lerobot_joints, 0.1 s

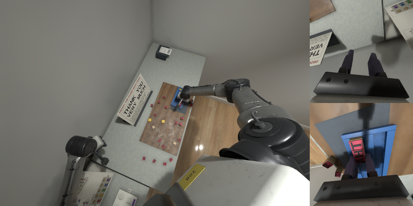R joints 22 51 -72 68 60 -42 88, 349 -459 41, 1 -2 -100, 90 44 0, 23. L joints 22 34 -43 115 41 -105 51, 400 190 298, 0 0 -100, 0 100 0, 40. Torso joints 722. Base. Head -40 69. Camera 203 -36 966, 28 -23 -93, -64 -77 0
{"right_j1.pos": 22.0, "right_j2.pos": 51.4, "right_j3.pos": -71.5, "right_j4.pos": 67.9, "right_j5.pos": 59.6, "right_j6.pos": -41.6, "right_j7.pos": 87.6, "right_grip.pos": 24, "left_j1.pos": 22.1, "left_j2.pos": 34.1, "left_j3.pos": -43.3, "left_j4.pos": 115.4, "left_j5.pos": 41.0, "left_j6.pos": -104.8, "left_j7.pos": 51.2, "left_grip.pos": 43, "t1.pos": 722.4, "forward.pos": 0.0, "left.pos": 0.0, "turn_left.pos": 0.0, "pan.pos": -39.8, "tilt.pos": 68.7}

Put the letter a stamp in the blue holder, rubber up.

{"right_j1.pos": 22.1, "right_j2.pos": 51.2, "right_j3.pos": -71.5, "right_j4.pos": 67.8, "right_j5.pos": 59.5, "right_j6.pos": -41.9, "right_j7.pos": 87.7, "right_grip.pos": 0, "left_j1.pos": 22.1, "left_j2.pos": 34.1, "left_j3.pos": -43.3, "left_j4.pos": 115.4, "left_j5.pos": 41.1, "left_j6.pos": -104.8, "left_j7.pos": 51.2, "left_grip.pos": 43, "t1.pos": 722.3, "forward.pos": 0.0, "left.pos": 0.1, "turn_left.pos": 0.0, "pan.pos": -39.7, "tilt.pos": 68.7}
